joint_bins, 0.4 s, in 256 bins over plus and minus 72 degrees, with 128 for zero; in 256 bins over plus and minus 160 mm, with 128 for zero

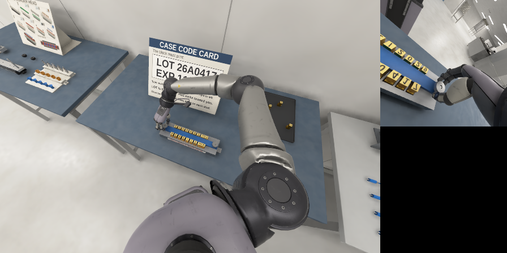R joints 86 36 72 81 130 65 89, 467 -52 59, 0 0 -100, -49 87 0, 24, tips 12 21 104, 21 56 106, 5 58 105, -9 36 47. Torso joints 840. Base. Head -24 61. Camera 111 -28 645, 45 -20 -87, -41 -91 0

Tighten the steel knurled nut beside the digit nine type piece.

127 101 126 100 119 172 67 107 129 125 128 128 133 128 128 131 128 128 127 132 128 128 128 128 128 128
